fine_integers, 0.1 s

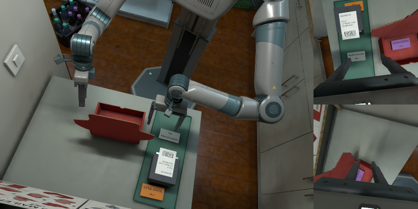R 678 -189 1013, 36 13 -92, -76 -53 -37, 44. L 561 153 966, 21 6 -98, 33 -94 1, 115. Base. Camera 960 189 1909, -44 -10 -89, -51 85 15
67782,-18914,101326,-24962,13279,-3734,4413,56131,15288,96585,-30511,-5149,-3418,11472,0,0,0

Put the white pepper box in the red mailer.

67793,-18907,101314,-24968,13286,-3741,4413,54944,20360,93785,-30529,-4730,-3477,11569,9,-17,-2
